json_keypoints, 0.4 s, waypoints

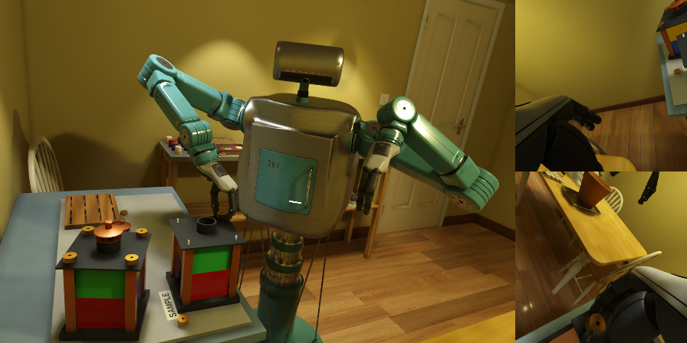R 426 -65 979, 0 0 -100, 24 97 0, 21, tips 15 28 125, 23 64 125, 6 63 125. L 379 285 1100, 0 0 -100, -100 0 0, 96, tips 15 12 123, 21 -106 124, 4 -106 125. Base. Camera 1226 361 1384, -88 -37 -29, -42 90 11
{"right": {"points": [425.9, -64.8, 1099.5, 420.7, -85.1, 979.5, 430.5, -45.4, 979.4], "thumb": [15.1, 27.6, 124.6], "index": [23.5, 63.8, 125.0], "middle": [6.1, 63.1, 124.8]}, "left": {"points": [378.9, 284.7, 1220.2, 320.8, 284.7, 1100.2, 436.8, 284.7, 1100.1], "thumb": [15.1, 12.0, 123.1], "index": [21.2, -105.7, 124.2], "middle": [4.1, -106.2, 125.3]}, "base": [0.0, 0.0, 0.000]}

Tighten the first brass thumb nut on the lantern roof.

{"right": {"points": [425.7, -65.5, 1099.7, 436.1, -85.7, 979.9, 416.1, -47.3, 979.5], "thumb": [14.8, 27.4, 124.5], "index": [23.5, 66.1, 125.0], "middle": [6.1, 65.5, 125.2]}, "left": {"points": [379.3, 285.4, 1219.7, 321.1, 285.4, 1099.8, 437.1, 285.3, 1099.7]}}
